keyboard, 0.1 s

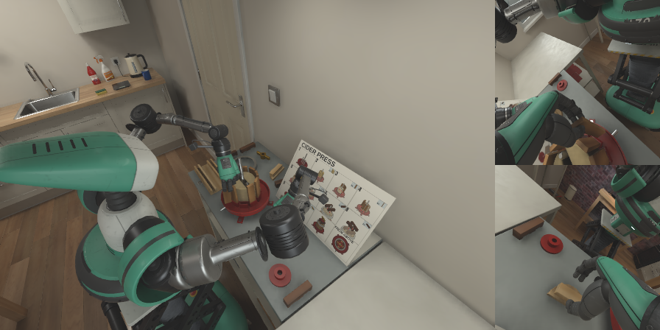R 66 756 516, 0 100 -1, -84 0 -54, 44, tips 15 18 124, 24 76 125, 6 76 125, -10 40 66, -21 38 59. L -159 631 631, -10 99 13, -29 -16 94, 6, tips 14 -36 124, 23 -57 125, 5 -56 125, -10 -43 56, -22 -42 51. Base. Camera 831, -7 64 76, 99 11 0

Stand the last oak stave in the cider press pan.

L> d15 r2 s5 i2 e5 j1 x6
